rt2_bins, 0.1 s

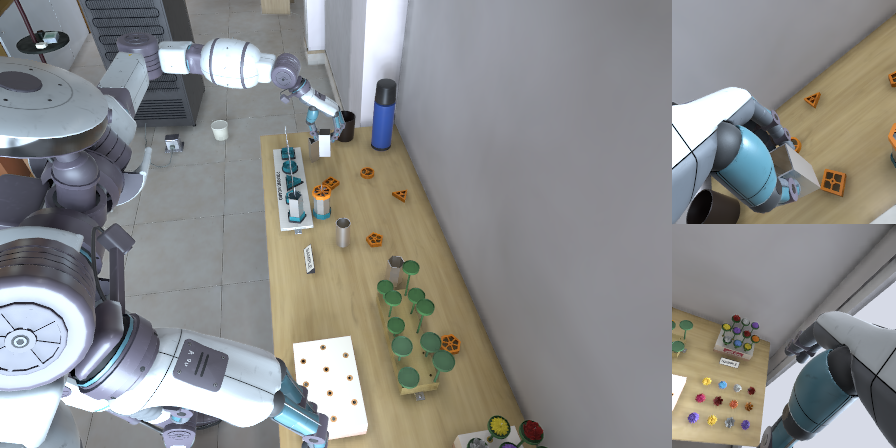R 407 -500 1446, 0 0 -100, 96 -27 0, 119, tips 21 -14 152, 30 130 154, 6 130 155. L 625 569 1045, 1 0 -100, -99 15 -1, 32, tips 22 -31 153, 34 -83 154, 10 -84 154. Base. Camera 473 -688 1931, 10 68 -72, 99 -15 0

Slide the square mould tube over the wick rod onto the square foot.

0 128 128 128 128 128 128 0 128 128 128 128 128 128 128 128 128 116 142 134 128 127 131 218 128 128 128 128 128 128 128 128 128 128 128 128
